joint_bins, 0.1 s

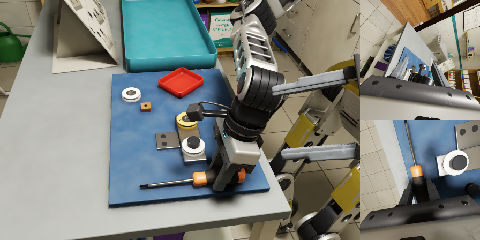R joints 63 -15 -71 57 -139 92 77, 485 121 32, 23 -5 -97, -20 -98 0, 33. L joints 29 49 6 116 -99 77 -137, 490 267 292, 67 -57 -47, -9 -69 72, 60. Torso joints 437. Camera 703 488 530, -27 -71 -65, -94 33 2

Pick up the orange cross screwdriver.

132 133 129 136 134 130 134 0 128 126 124 132 123 125 130 132 128
